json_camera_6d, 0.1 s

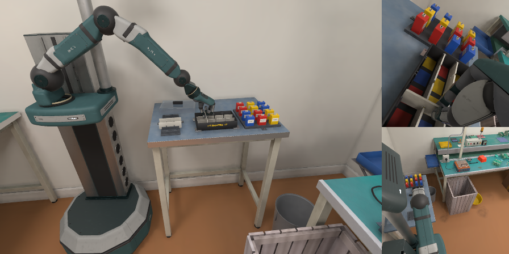R 79 -58 1001, 2 80 60, 100 2 -6, 0, tips 15 37 125, 17 51 125, 6 45 64. Base. Camera 497, -3 -87 -49
{"arm": {"position": [0.079, -0.058, 1.001], "rotation": [0.065, -0.604, 0.794, 0.998, 0.022, -0.065], "gripper": 0.000, "thumb": [0.015, 0.037, 0.125], "index": [0.017, 0.051, 0.125], "middle": [0.006, 0.045, 0.064]}, "base": [0.000, 0.000, 0.000]}

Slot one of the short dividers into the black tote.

{"arm": {"position": [0.079, -0.048, 1.007], "rotation": [0.065, -0.604, 0.794, 0.998, 0.021, -0.066], "gripper": 0.000, "thumb": [0.016, 0.047, 0.122], "index": [0.018, 0.045, 0.123], "middle": [0.006, 0.045, 0.064]}, "base": [0.000, 0.000, 0.000]}
